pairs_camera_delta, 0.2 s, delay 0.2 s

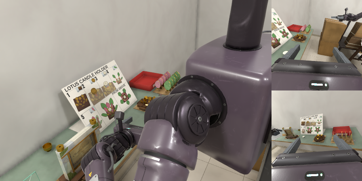R 465 -151 1083, -96 9 25, 20 -37 91, 110. L 29 123 786, 49 -27 83, 87 10 -49, 110. Base. Camera 713, -9 -87 -48

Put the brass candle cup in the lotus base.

R: position x=+0 y=+0 z=+0 | L: position x=-17 y=-2 z=+4 rotation rx=-2.2 ry=-0.7 rz=-0.4 grip=-40
